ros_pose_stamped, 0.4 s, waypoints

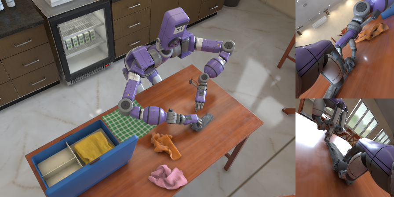R 557 -71 23, 21 41 -89, 41 79 46, 17, tips 15 28 124, 21 60 126, 4 61 126, -13 60 122. L 494 -12 58, 30 -34 -89, -59 66 -46, 0, tips 21 -44 80, 17 -48 125, 6 -43 74, -10 -40 66. Base. Camera 1142 -976 1486, -50 41 -77, 61 80 3
right_pose: {position: {x: 0.5569, y: -0.0709, z: 0.0229}, orientation: {x: 0.228, y: 0.945, z: 0.228, w: 0.055}}
right_gripper: {position: 0.0169}
right_thumb: {thumb_x: 0.0155, thumb_y: 0.0285, thumb_z: 0.1242}
right_index: {index_x: 0.0207, index_y: 0.0602, index_z: 0.1258}
right_middle: {middle_x: 0.0042, middle_y: 0.0606, middle_z: 0.1255}
right_ring: {ring_x: -0.0127, ring_y: 0.0604, ring_z: 0.1218}
left_pose: {position: {x: 0.4939, y: -0.0118, z: 0.0579}, orientation: {x: -0.347, y: 0.908, z: -0.219, w: 0.084}}
left_gripper: {position: 0.0000}
left_thumb: {thumb_x: 0.0210, thumb_y: -0.0438, thumb_z: 0.0803}
left_index: {index_x: 0.0172, index_y: -0.0479, index_z: 0.1246}
left_middle: {middle_x: 0.0058, middle_y: -0.0434, middle_z: 0.0743}
left_ring: {ring_x: -0.0101, ring_y: -0.0401, ring_z: 0.0664}
base: {forward: 0.0000, left: 0.0000, turn_left: 0.000}

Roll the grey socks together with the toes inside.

right_pose: {position: {x: 0.5571, y: -0.0693, z: 0.0202}, orientation: {x: 0.226, y: 0.940, z: 0.249, w: 0.059}}
right_gripper: {position: 0.0000}
right_thumb: {thumb_x: 0.0155, thumb_y: 0.0359, thumb_z: 0.1243}
right_index: {index_x: 0.0208, index_y: 0.0499, index_z: 0.1252}
right_middle: {middle_x: 0.0041, middle_y: 0.0522, middle_z: 0.1248}
right_ring: {ring_x: -0.0127, ring_y: 0.0515, ring_z: 0.1218}
left_pose: {position: {x: 0.4942, y: -0.0117, z: 0.0578}, orientation: {x: -0.346, y: 0.908, z: -0.219, w: 0.083}}
left_thumb: {thumb_x: 0.0219, thumb_y: -0.0446, thumb_z: 0.0804}
left_index: {index_x: 0.0172, index_y: -0.0481, index_z: 0.1245}
left_middle: {middle_x: 0.0058, middle_y: -0.0436, middle_z: 0.0749}
left_ring: {ring_x: -0.0096, ring_y: -0.0402, ring_z: 0.0659}
base: {forward: 0.0003, left: 0.0003, turn_left: 0.000}
